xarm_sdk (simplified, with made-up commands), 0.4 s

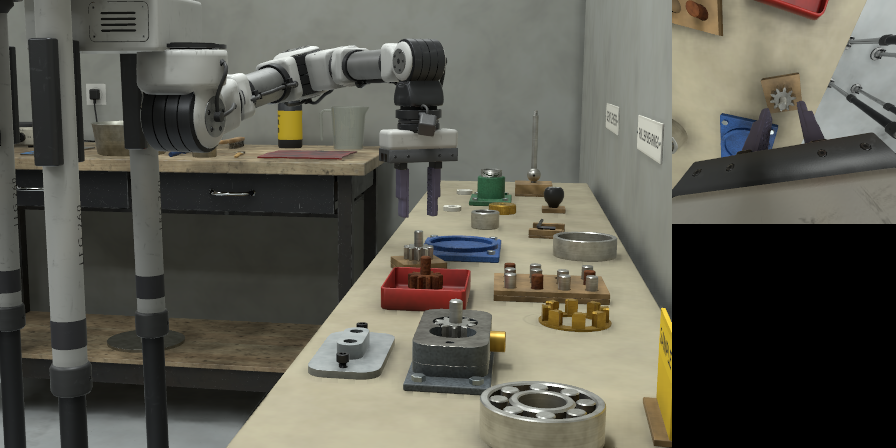R 587 71 958, 1 0 -100, -89 -46 -1, 36. Base. Camera 738 -1409 1167, -18 97 -16, 98 18 0
arm.set_servo_cartesian([587.4, 71.2, 958.1, -179.7, -0.1, -62.4])
arm.set_gripper_position(280)
base.move(0.0, 0.0, 0.0)

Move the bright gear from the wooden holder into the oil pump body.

arm.set_servo_cartesian([588.4, 76.3, 925.3, -180.2, 0.0, -61.9])
